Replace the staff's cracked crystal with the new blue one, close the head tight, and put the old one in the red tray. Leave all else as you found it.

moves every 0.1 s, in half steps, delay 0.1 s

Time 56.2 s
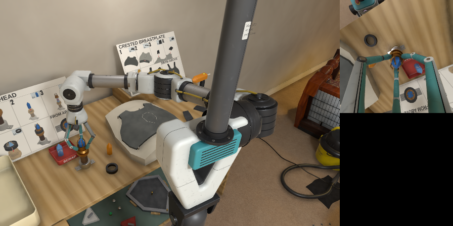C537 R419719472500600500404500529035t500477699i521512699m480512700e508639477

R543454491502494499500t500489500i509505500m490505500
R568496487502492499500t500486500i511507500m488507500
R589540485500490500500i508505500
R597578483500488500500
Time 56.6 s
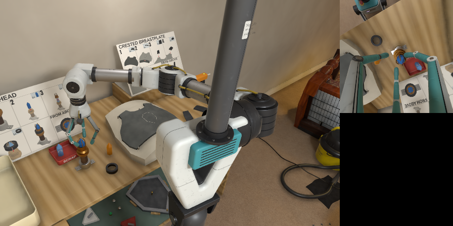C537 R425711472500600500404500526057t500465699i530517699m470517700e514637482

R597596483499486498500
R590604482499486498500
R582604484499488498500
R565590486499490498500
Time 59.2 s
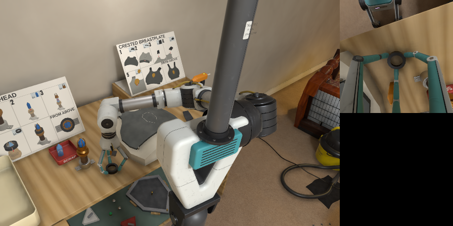C537 R451747467500600500401500513051t500469699i528515699m472516699e536657488

R482382500500510500500
R468368503500512500500
R453362505500512500500
R436370507500514500500
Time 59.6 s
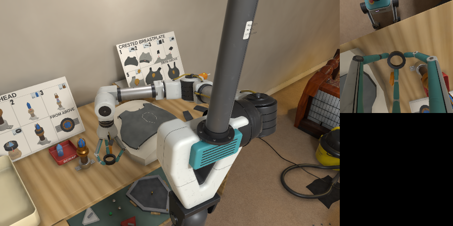C537 R448730468500600500402500519051t500469699i528516699m473516699e534649491

R419378509502514499500
R403396513502514499500
R388416514502512499500
R394446513500510500500
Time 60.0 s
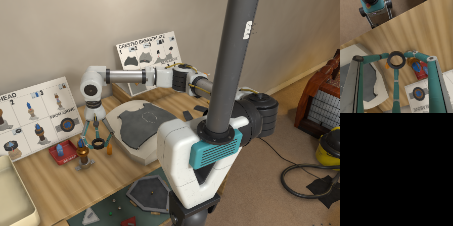C537 R436710470500600500404500526051t500469699i528516699m473516699e523637489

R413480510501508502500
R443502508501506502500
R471508504
hold
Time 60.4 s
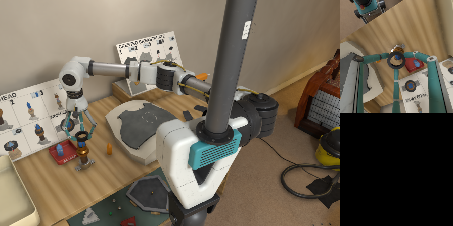C537 R420704472501600499405501531051t500469699i528516699m473516699e509632480

hold
hold
R500512496
R502528495
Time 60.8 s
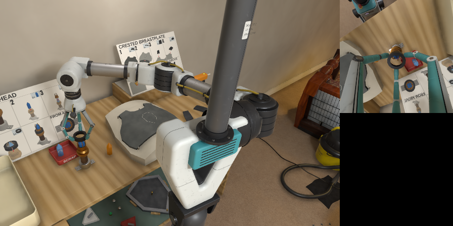C537 R419705472500600500405500532051t500469699i528516699m473516699e508632479

R503546496
R501556497i481492495
R501558497
R500556496
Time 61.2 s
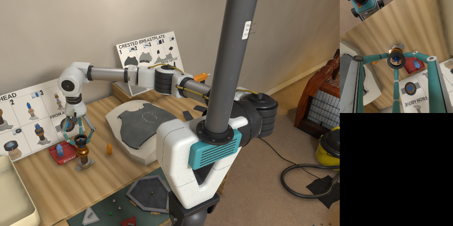C537 R419711472500600500405500532051t500469699i528516699m473516699e508636478

R500546496e499532489
R501534497
R501520497
R499508498501508502500
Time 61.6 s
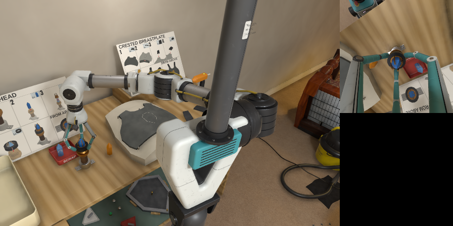C537 R419720472500600500405500532051t500469699i528516699m473516699e508641477

R499500498500546500500
R499498498500590500500
R498498496500622500500
R500498496502636499500
